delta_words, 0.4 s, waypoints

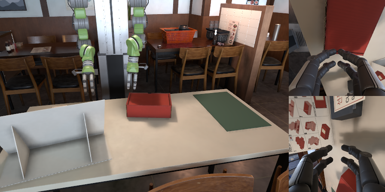R -303 470 1020, 13 70 -71, -13 72 68, 22, tips 19 -19 147, 18 19 146, -18 18 146, -18 -19 146. L -81 488 1129, -9 99 -14, 7 -13 -99, 3, tips 19 10 147, 18 -9 146, -18 -10 146, -18 10 146. Base. Camera 622, 0 44 90, 100 1 0

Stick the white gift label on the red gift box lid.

R down 1 near 1 tipaway 0 open 1t500500500i500499501m500500500r500500500 L down 1 near 1 tipaway 0 open 1t500500500i500500500m500500500r500500500 B494399521
